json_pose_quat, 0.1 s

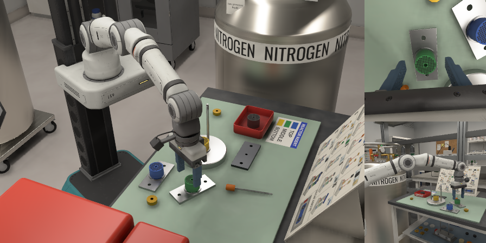R 787 -166 74, -1 0 -100, -100 10 1, 68. Base. Camera 1519 -741 900, -65 50 -57, 64 77 -5
{"arm": {"position": [0.787, -0.166, 0.074], "rotation": [0.002, 0.672, -0.741, -0.004], "gripper": 0.068}, "base": [0.000, 0.000, 0.000]}

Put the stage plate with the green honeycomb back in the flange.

{"arm": {"position": [0.788, -0.166, 0.045], "rotation": [0.001, 0.669, -0.743, -0.004]}, "base": [0.000, 0.000, -0.001]}
